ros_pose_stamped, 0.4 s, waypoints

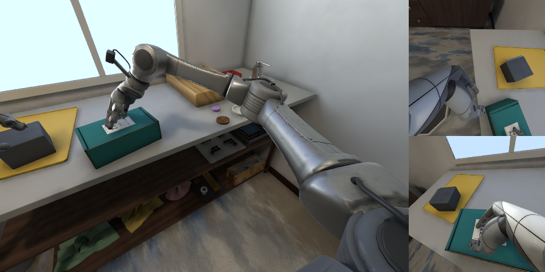R 639 80 107, -44 56 -70, 90 28 -34, 19, tips 15 29 134, 14 82 137, 7 46 80, -11 43 71. L 494 216 202, 65 -38 -66, 23 -73 64, 19, tips 15 -26 134, 17 -75 135, 7 -47 80, -11 -43 71. Base. Head -22 38. Camera 135 -31 392, 72 -30 -62, -38 -92 0
right_pose: {position: {x: 0.6388, y: 0.0796, z: 0.1071}, orientation: {x: -0.594, y: -0.706, z: -0.076, w: 0.379}}
right_gripper: {position: 0.0186}
right_thumb: {thumb_x: 0.0151, thumb_y: 0.0294, thumb_z: 0.1343}
right_index: {index_x: 0.0144, index_y: 0.0819, index_z: 0.1371}
right_middle: {middle_x: 0.0067, middle_y: 0.0464, middle_z: 0.0803}
right_ring: {ring_x: -0.0109, ring_y: 0.0434, ring_z: 0.0713}
left_pose: {position: {x: 0.4943, y: 0.2156, z: 0.2024}, orientation: {x: 0.883, y: 0.228, z: 0.291, w: 0.289}}
left_gripper: {position: 0.0188}
left_thumb: {thumb_x: 0.0146, thumb_y: -0.0264, thumb_z: 0.1342}
left_index: {index_x: 0.0167, index_y: -0.0753, index_z: 0.1352}
left_middle: {middle_x: 0.0069, middle_y: -0.0474, middle_z: 0.0803}
left_ring: {ring_x: -0.0106, ring_y: -0.0431, ring_z: 0.0710}
base: {forward: 0.0000, left: 0.0000, turn_left: 0.000}
head: {pan: -0.392, tilt: 0.665}

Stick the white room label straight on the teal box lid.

right_pose: {position: {x: 0.6380, y: 0.0817, z: 0.0927}, orientation: {x: -0.594, y: -0.705, z: -0.077, w: 0.379}}
right_gripper: {position: 0.0133}
right_thumb: {thumb_x: 0.0145, thumb_y: 0.0296, thumb_z: 0.1343}
right_index: {index_x: 0.0166, index_y: 0.0708, index_z: 0.1354}
right_middle: {middle_x: 0.0068, middle_y: 0.0466, middle_z: 0.0800}
right_ring: {ring_x: -0.0109, ring_y: 0.0434, ring_z: 0.0708}
left_pose: {position: {x: 0.4936, y: 0.2149, z: 0.2024}, orientation: {x: 0.883, y: 0.228, z: 0.291, w: 0.288}}
left_gripper: {position: 0.0190}
left_thumb: {thumb_x: 0.0149, thumb_y: -0.0268, thumb_z: 0.1343}
left_index: {index_x: 0.0169, index_y: -0.0752, index_z: 0.1352}
left_middle: {middle_x: 0.0067, middle_y: -0.0474, middle_z: 0.0800}
left_ring: {ring_x: -0.0106, ring_y: -0.0431, ring_z: 0.0711}
base: {forward: -0.0001, left: -0.0001, turn_left: 0.000}
